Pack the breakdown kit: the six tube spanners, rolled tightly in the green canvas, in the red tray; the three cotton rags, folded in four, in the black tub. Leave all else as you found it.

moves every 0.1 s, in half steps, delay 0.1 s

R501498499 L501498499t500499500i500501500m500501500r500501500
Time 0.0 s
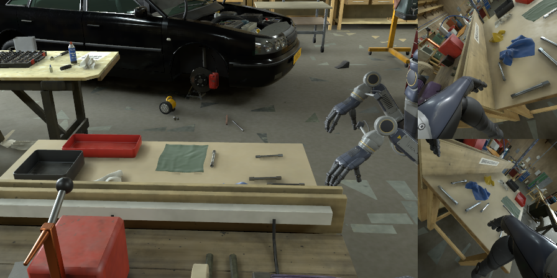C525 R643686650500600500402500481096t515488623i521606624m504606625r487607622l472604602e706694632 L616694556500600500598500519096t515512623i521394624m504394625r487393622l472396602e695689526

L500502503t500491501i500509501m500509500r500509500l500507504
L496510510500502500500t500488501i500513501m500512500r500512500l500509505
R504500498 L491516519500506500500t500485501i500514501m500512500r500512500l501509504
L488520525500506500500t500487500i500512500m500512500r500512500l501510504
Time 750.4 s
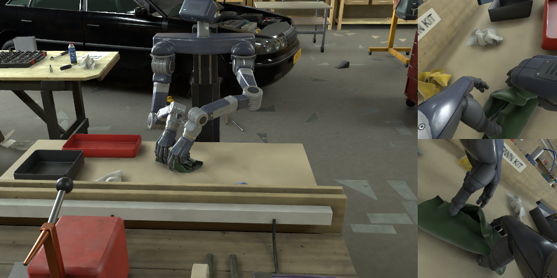C525 R452734676500600500454500411049t515514624i521579625m504578625r487573622l472574609e430720760 L466727656506595532573474563086t515504625i524403625m506403625r490460566l479461560e547665698

L500504503501502484500
L500504503502504486500
L497504503502504486500
L500504503502502486500
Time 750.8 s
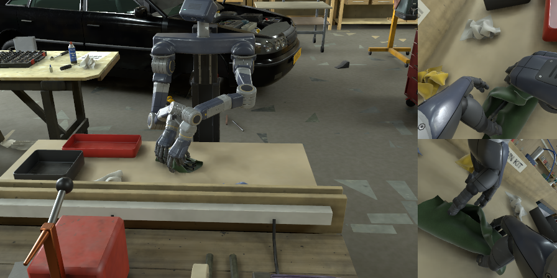C525 R452734676500600500454500411049t515514624i521579625m504578625r487573622l472574609e430720760 L466728656518593533571465561086t515504625i524403625m506403625r490460566l479461560e540663698

L500502503501502490500
hold
hold
hold
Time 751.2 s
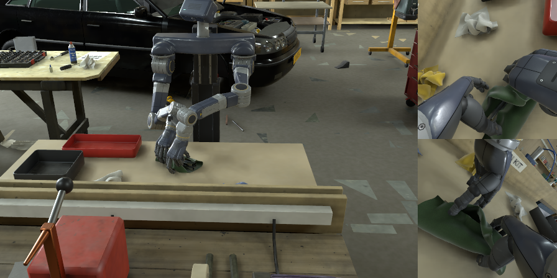C525 R452734676500600500454500411049t515514624i521579625m504578625r487573622l472574609e430720760 L466729657523591534569460560086t515504625i524403625m506403625r490460566l479461560e537662698

hold
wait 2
L503500506501504499500t500493500i500508500m500509500
L505500510504510496500t500489500i500512500m500513500
L503500511505512494500t500490500i500511500m500512500
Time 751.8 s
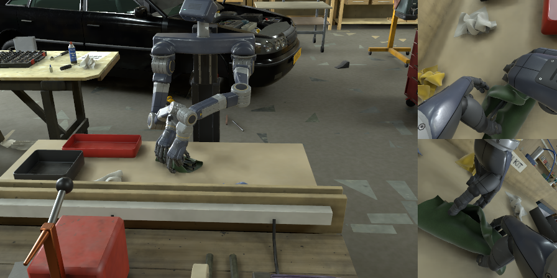C525 R452734676500600500454500411049t515514624i521579625m504578625r487573622l472574609e430720760 L466729657526590534571458557072t515498625i524411625m506411625r490460566l479461560e536663698

L503498508505510494500t500492499i500505500m500505500
L503498508504510493500t500497500i500503500m500502500
L503498508504510493500t500501500i499500500
L503500508504510493500t500491500i499506500m500506500r500500499l500500499
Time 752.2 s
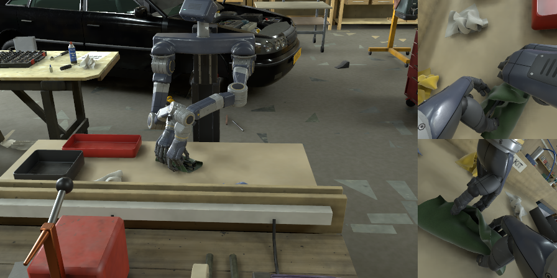C525 R452734676500600500454500411049t515514624i521579625m504578625r487573622l472574609e430720760 L467729659533588535572452550060t515492625i524416625m506416625r490460566l479461560e532662699

L503500508505510491500t501481498i499510499m500510498r500500497l501500497
L503500508505510491500t501479497i500512499m500511498
L503500508505510491500t500487498i500509499m500509499r500500497l501499497
L505500507504508493500t500497500i500506500m500506501r500500497l501500497
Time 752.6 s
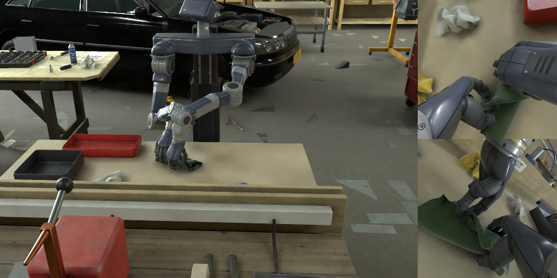C525 R452734676500600500454500411049t515514624i521579625m504578625r487573622l472574609e430720760 L468729660542584536573446542028t516472622i523428625m506428623r490460563l479461557e526661700

L503498506501504496500t499502501l500500498
Li500503500m500502501r500500497l500500498
Lm500502500r500499498
Lt500502500l500499499
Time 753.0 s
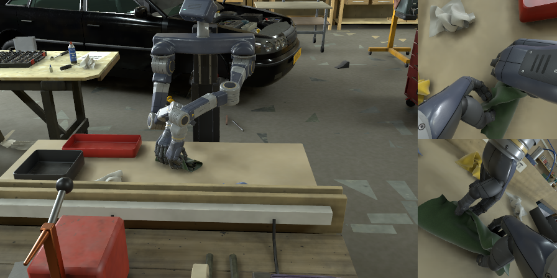C525 R452734676500600500454500411049t515514624i521579625m504578625r487573622l472574609e430720760 L468729660544582536572444540027t515474623i523431625m506432625r490460559l479460554e524661700

Lr500499501l500499501
Lt500502501l500500502
Lr500500502
Lt500501501m500500501r500500502l501501502
L504498501r500500502
Li501501501r500500502l500500502
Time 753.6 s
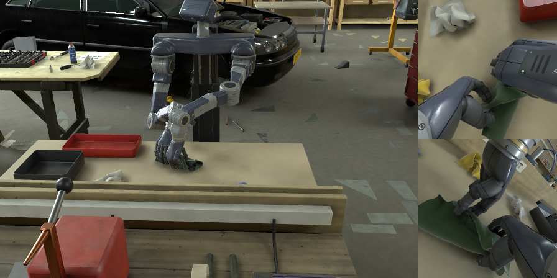C525 R452734676500600500454500411049t515514624i521579625m504578625r487573622l472574609e430720760 L468729660544582536572444540029t515476624i523432625m506433625r490459562l479461556e524661700

hold
Lm500501500r500500501
L502500504t500499500i500502500r500500501
hold
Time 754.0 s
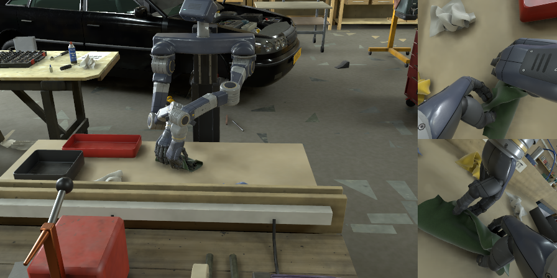C525 R452734676500600500454500411049t515514624i521578625m504578625r487573622l472574609e430720760 L468729660544583536572444541028t515476624i524432626m506433625r490459564l478460558e524661700

L503498503500500503500m500501500l501501501
L504496504498500509500t500499500
L507494504495498514500i500502500
L507490504494496519500m500501500e560502488
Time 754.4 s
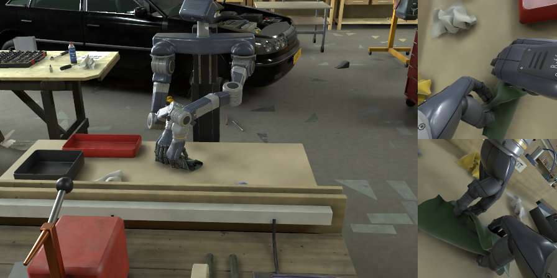C525 R452734676500600500454500411049t515514624i521578625m504578625r487573622l472574609e430720760 L469729660539586534575449542026t515475624i524433626m506434625r490459564l479461559e530662699

L506490503494496521500t500499500
L504490504494496521500m500501500
L504490504494496521500t500499500
L504490504494496521500t500499500i500501500m500501500
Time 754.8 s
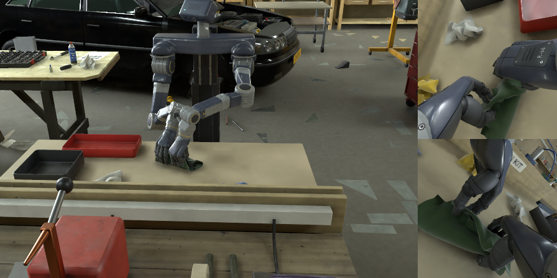C525 R452734676500600500454500411049t515514624i521578625m504578625r487573622l472574609e430720760 L469727661524592531581464546024t515475624i524435626m506435625r490459564l479461559e544664698

L507490504494496521500
L507492504494498521500t500499500m500501500r500500501
L507492504495500523500t500499500i500501500
L507492507495500523500m500501500
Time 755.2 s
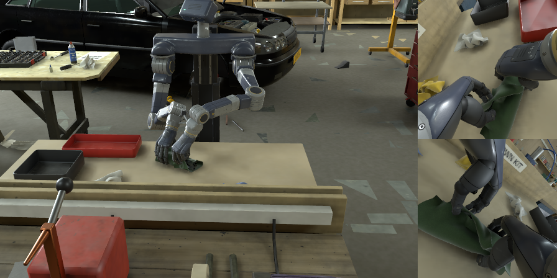C525 R452734676500600500454500411049t515514624i521578625m504578625r487573622l472574609e430720760 L469725661507596527585480549022t516474625i524436626m506436625r490459565l479461559e555668699

L507494507495500523500t499499500
L507494507495502523500t499498500i500501500m500501500e537524515
L507494507495502523500e536524517
L509496505495502523500i500502500m501501500
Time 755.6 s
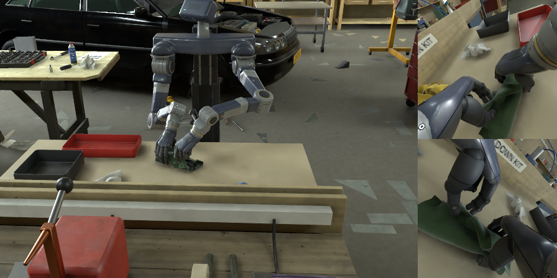C525 R452734676500600500454500411049t515514624i521578625m504578625r487573622l472574609e430720760 L470724662491597523587497549020t515472625i524437626m506437625r490459565l479461559e564674703

L507496507495502523500t500499500m501502500
L507496507497500521500t500503500i500495500m500495500r500501501l500500501
L509496508497502521500t500511500i500486500m500486500
L509496508498504514500t500518500i500480500m500483500
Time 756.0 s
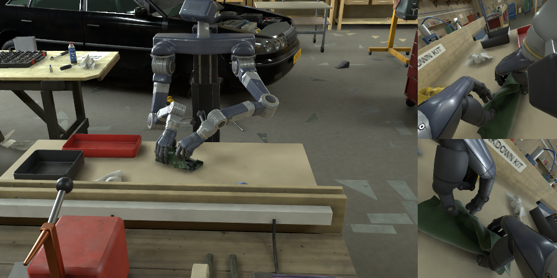C525 R452734676500600500454500411049t515514624i521578625m504578625r487573622l472574609e430720760 L471723663475595520587513547028t515475625i524432626m506432625r490460566l479461559e570682709

Lm500485500
L500498503m500491500
L499498501500500500500
hold
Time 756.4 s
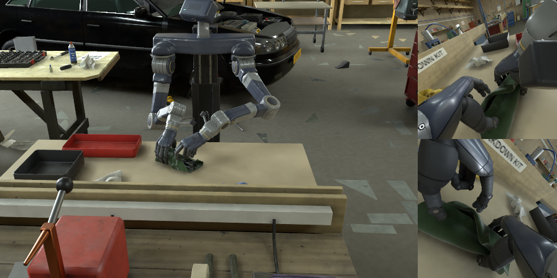C525 R452734676500600500454500411049t515514624i521578625m504578625r487573622l472574609e430720760 L472723663473594520587515546057t515490625i524417626m507417625r490460566l479461560e571683710

hold
hold
L499490501504496496500
L494480500508492491500
L489472500509490487500
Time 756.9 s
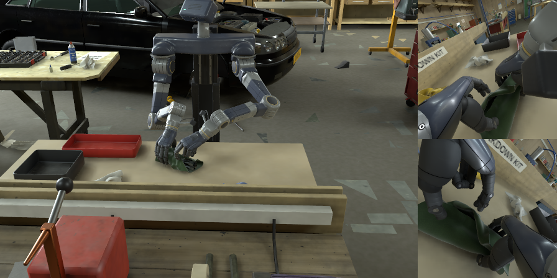C525 R452734676500600500454500411049t515514624i521578625m504578625r487573622l472574609e430720760 L471721663475594522586511549058t515490625i524417626m507417625r490460566l479461560e570680708

L483470501512488484500
L479474502513488480500
L479480502512492475500
L479484502510494477500
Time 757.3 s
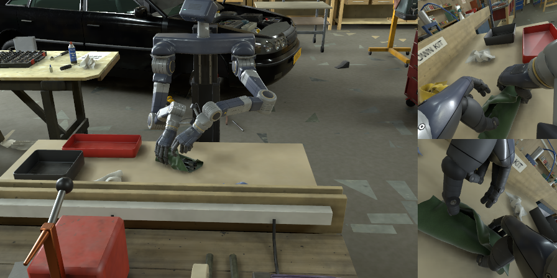C525 R452734676500600500454500411049t515514624i521578625m504578625r487573622l472574609e430720760 L468716663488595530582493556058t515490625i524417626m507417625r490460566l479461560e563670702

L480486504511494480500
L485488505508494486500
L489492503504496490500
L496496502
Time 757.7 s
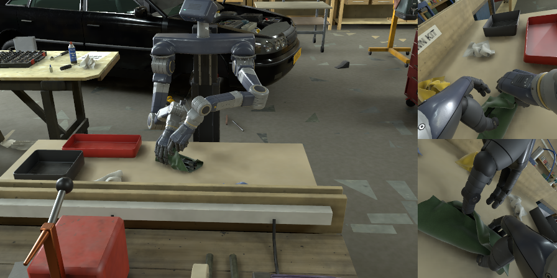C525 R452734676500600500454500411049t515514624i521578625m504578625r487573622l472574609e430720760 L464713664498594535578480559058t515490625i524417626m507417625r490460566l479461560e555664698

hold
L501498501500500500500
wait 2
Lm497508500
Lm496505502
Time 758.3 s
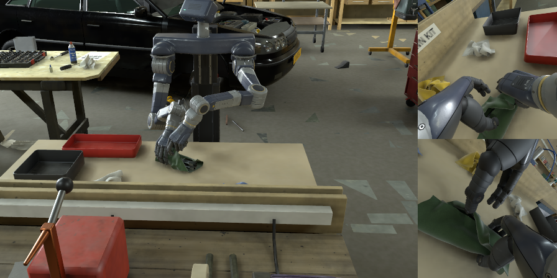C525 R452734676500600500454500411049t515514624i521578625m504578625r487573622l472574609e430720760 L464713664498594535578479559058t515490625i524417626m506417625r490460566l479461560e554664698

Lm498511498
Lm500511497
Lm501511497
Lm501511496
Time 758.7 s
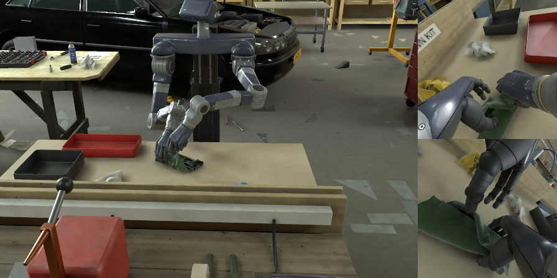C525 R452734676500600500454500411049t515514624i521578625m504578625r487573622l472574609e430720760 L464713664498594535578479559051t515490625i524417626m504431624r490460566l479461560e554664698

Lm501511496
Lm501510495
Lm500510495
Lm500510494
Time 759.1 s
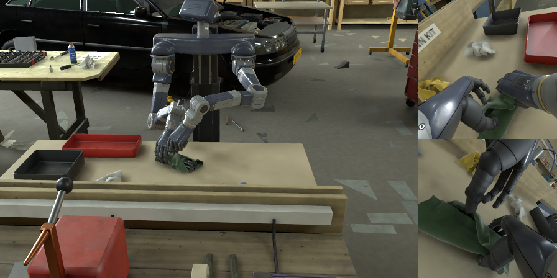C525 R452734676500600500454500411049t515514624i521578625m504578625r487573622l472574609e430720760 L464713664498594535578479559044t515490625i524417626m505444618r490460566l479461560e554664698

Lm500509494
Lm500509493
L500500503501500499500m500508493
L497504503504500493500m500508493
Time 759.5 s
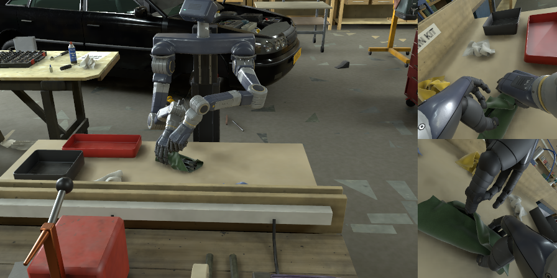C525 R452734676500600500454500411049t515514624i521578625m504578625r487573622l472574609e430720760 L464713664498594535578479559038t515490625i524417626m505456610r490460566l479461560e554664698

L492510503508500486500m500507492
L487518502510498477500m501507492e439476493
L485522502513498471500m501506492
L486522503514498473500m500506492
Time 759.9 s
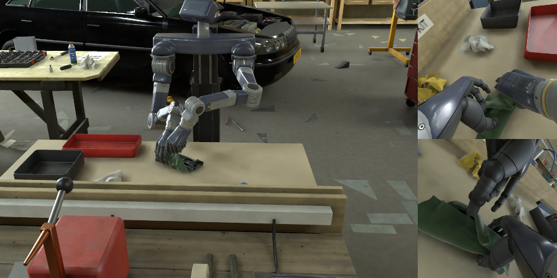C525 R452734676500600500454500411049t515514624i521578625m504578625r487573622l472574609e430720760 L463717664510590542574465557033t515490625i524417626m505465600r490460566l479461560e542660697

L490526505512500475500m500505492
L495528506508502483500m500503493
L499528507505502488500m500502495
L502528507504502490500m500500496
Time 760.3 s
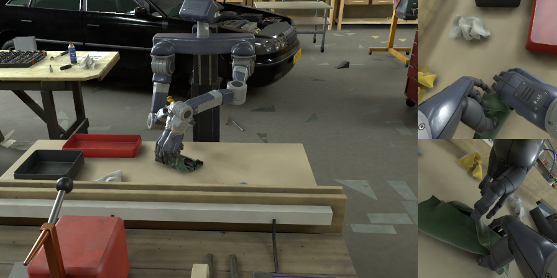C525 R452734676500600500454500411049t515514624i521578625m504578625r487573622l472574609e430720760 L461722665524583549567449553031t515490625i524417626m506471590r490460566l479461560e529660699

L502526504504502490500m500500496
L502520504502500491500m500499497
L502512504501500496500m500499497
L502504504m500499497
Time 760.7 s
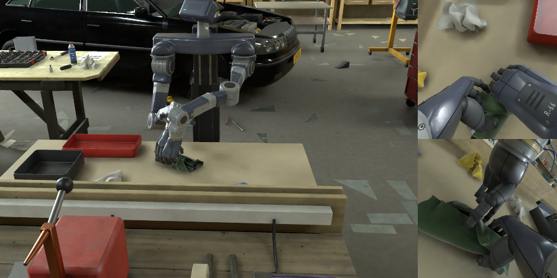C525 R452734676500600500454500411049t515514624i521578625m504578625r487573622l472574609e430720760 L461727665530580552564443551031t515490625i524417626m505471585r490460566l479461560e523661701

Lm500499497
L503498503499500499500m500499497
Lm500499497
Lm500499497
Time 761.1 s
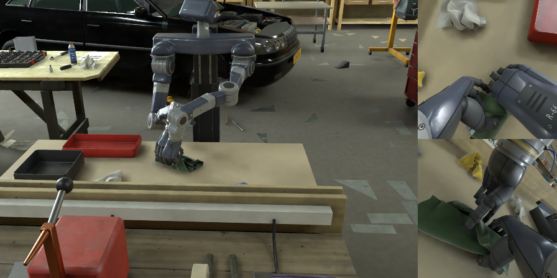C525 R452734676500600500454500411049t515514624i521578625m504578625r487573622l472574609e430720760 L461728666531580551564442551031t515490625i524417626m506469581r490460566l479461560e522661701

L506498503m500499497
L509498502m500499497
L514498502m500499497
L516498504m500498497
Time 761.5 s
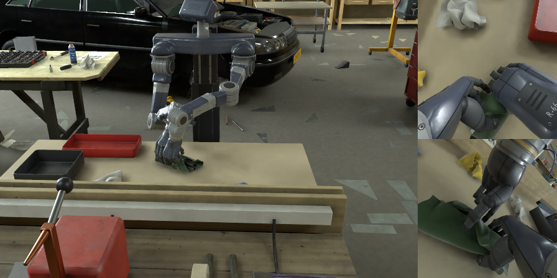C525 R452734676500600500454500411049t515514624i521578625m504578625r487573622l472574609e430720760 L462728666531580551564442551032t515490625i524417626m506468577r490460566l479461560e524662700

L516498501499502504500m500498497
L515498498499502507500m500498497
L517498496499502507500m500498497
L515498498499502507500m500498497
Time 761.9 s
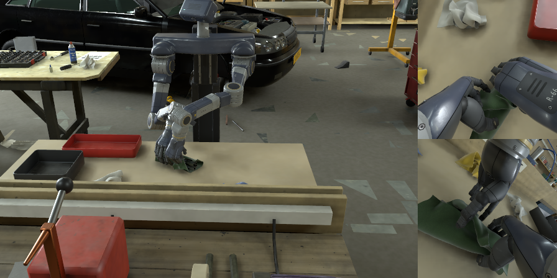C525 R452734676500600500454500411049t515514624i521578625m504578625r487573622l472574609e430720760 L465728665529581550566445551033t515490625i524417626m506466573r490460566l479461560e530663699

L515496498497500506500
L517496496496500507500
L515496495495502512500e535500494
L517494496492504514500
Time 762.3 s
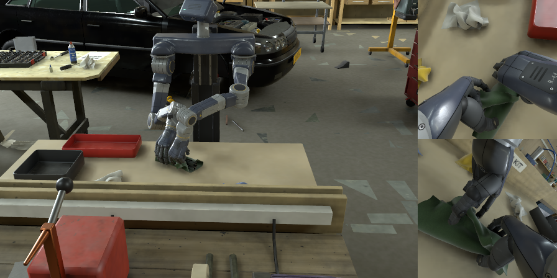C525 R452734676500600500454500411049t515514624i521578625m504578625r487573622l472574609e430720760 L468727664525584548569450552034t515490625i524417626m506464571r490460566l479461560e538663698

L517492496491504516500
L515492498492502517500
L514492499492502517500
L513492501491502519500
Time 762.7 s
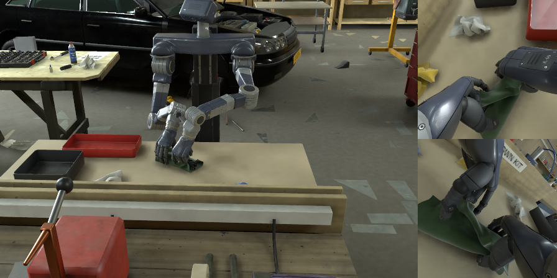C525 R452734676500600500454500411049t515514624i521578625m504578625r487573622l472574609e430720760 L471726662515589542576462553034t515490625i524417626m506464571r490460566l479461560e549665698

L510492501492502520500
L510492501492502520500
L509492502492502517500
L509492502494502516500
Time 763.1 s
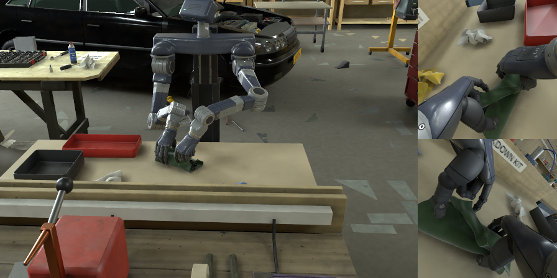C525 R452734676500600500454500411049t515514624i521578625m504578625r487573622l472574609e430720760 L473725662503593536581477554034t515490625i524417626m506464571r490460566l479461560e559670700

L506494503496502513500
L504496501498500509500
hold
L501500501499500501500
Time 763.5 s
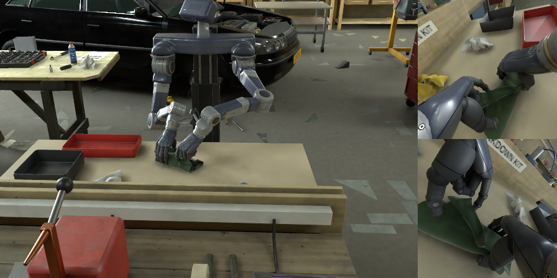C525 R452734676500600500454500411049t515514624i521578625m504578625r487573622l472574609e430720760 L474724662495594533583485554034t515490625i524417626m506464571r490460566l479461560e562672702

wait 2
L500498503
hold
L504498504500500503500
L507498507499502507500
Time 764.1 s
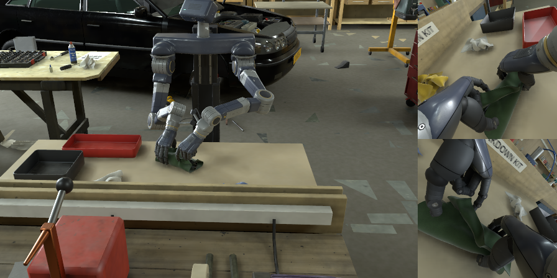C525 R452734676500600500454500411049t515514624i521578625m504578625r487573622l472574609e430720760 L474724662495594533583486553034t515490625i524417626m506464571r490460566l479461560e563673702

L512496508495502512500
L515496511494502516500e535518518
L516496512494504519500
L516496512495504517500
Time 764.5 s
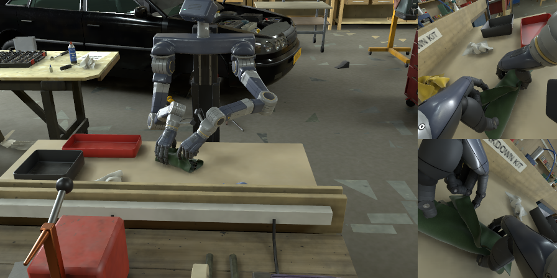C525 R452734676500600500454500411049t515514624i521578625m504578625r487573622l472574609e430720760 L476723663486594530585496552034t515490625i524417626m506464571r490460566l479461560e570677706

L516498512495504514500
L516500512496506513500
L516502512496506510500
L515502514498506509500
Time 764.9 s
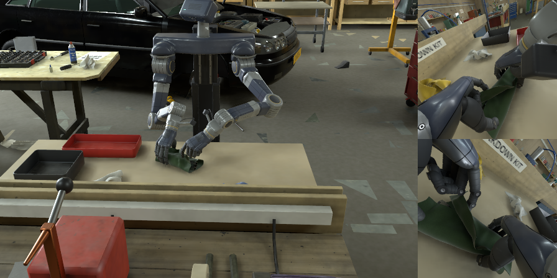C525 R452734676500600500454500411049t515514624i521578625m504578625r487573622l472574609e430720760 L479723665477593527587507549034t515490625i524417626m506464571r490460566l479461560e575682712

L513502512498506509500
L513502512498508509500
L512500514497508506500
L512502514499506504500
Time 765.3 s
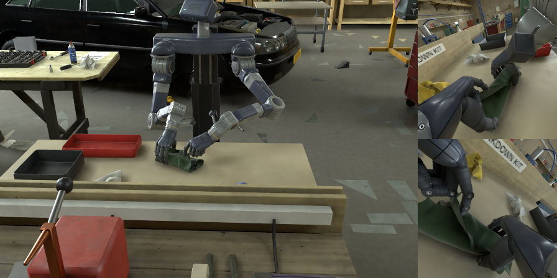C525 R452734676500600500454500411049t515514624i521578625m504578625r487573622l472574609e430720760 L482724668472592526589514544034t515490625i524417626m506464571r490460566l479461560e578686715

L511502515499506504500
L511502515499508504500
L508500512499506501500
L506500508500504500500
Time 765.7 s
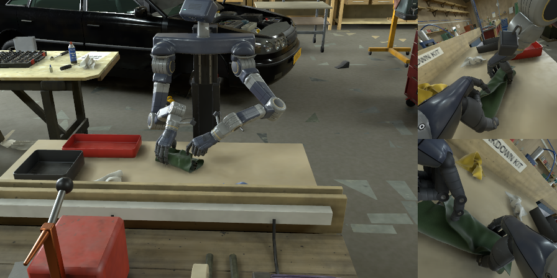C525 R452734676500600500454500411049t515514624i521578625m504578625r487573622l472574609e430720760 L484724670471592527590517540034t515490625i524417626m506464571r490460566l479461560e580688718

L503500506
hold
L500500503
hold
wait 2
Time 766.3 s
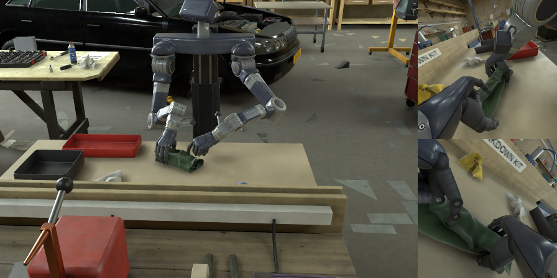C525 R452734676500600500454500411049t515514624i521578625m504578625r487573622l472574609e430720760 L485725671471592527591517538034t515490625i524417626m506464571r490460566l479461560e580688718

hold
L497498500
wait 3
L496490499501496496500
L491482495504490490500e498470476
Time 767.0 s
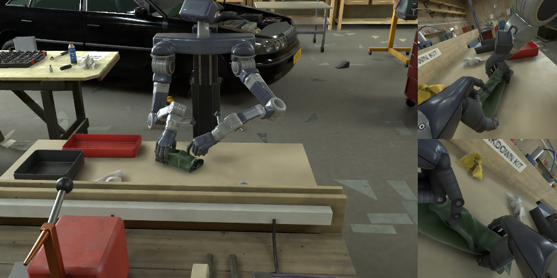C525 R452734676500600500454500411049t515514624i521578625m504578625r487573622l472574609e430720760 L484724671472592528591516539034t515490625i524417626m506464571r490460566l479461560e579688717

L487474491506486484500
L484468488509482481500
L482470487511482480500
L481474485511482480500
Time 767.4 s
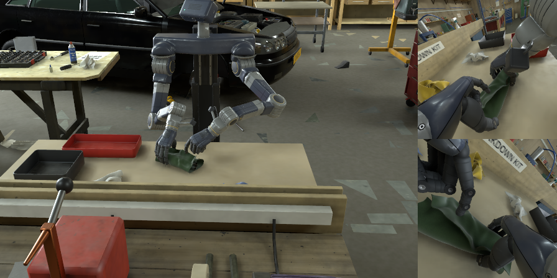C525 R452734676500600500454500411049t515514624i521578625m504578625r487573622l472574609e430720760 L482719668480593530587503550034t515490625i524417626m506464571r490460566l479461560e577677709

L480482484511480483500
L480488484514480485500
L481492482514482485500
L479494481515482484500
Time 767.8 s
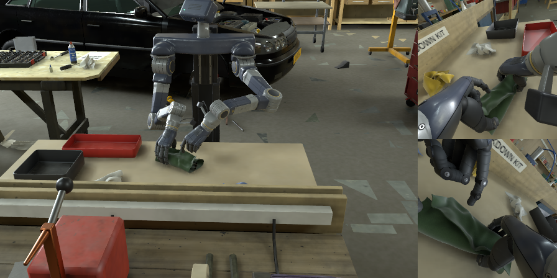C525 R452734676500600500454500411049t515514624i521578625m504578625r487573622l472574609e430720760 L478715665487592537578487561034t515490625i524417626m506464571r490460566l479461560e569670703

L481496482514482485500
L481496485512484487500
L487498491509488490500
L493498493505492494500
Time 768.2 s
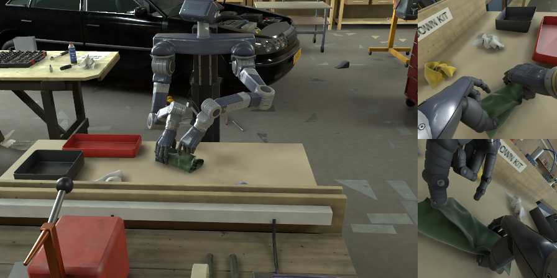C525 R452734676500600500454500411049t515514624i521578625m504578625r487573622l472574609e430720760 L474715661492589545568472568034t515490625i524417626m506464571r490460566l479461560e560665699

L497498497
hold
L501498501499500499500
Le499492499
